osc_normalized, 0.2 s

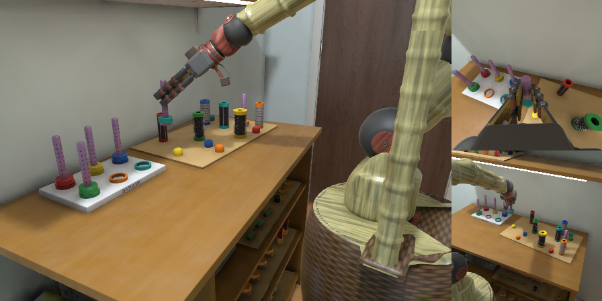R 611 139 200, 67 38 -64, 48 -88 -1, 16. Camera -102 790 390, 57 -74 -36, -80 -60 -1

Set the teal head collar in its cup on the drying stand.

[-0.089, 0.258, -0.069, 0.003, 0.018, 0.114, 0.89]
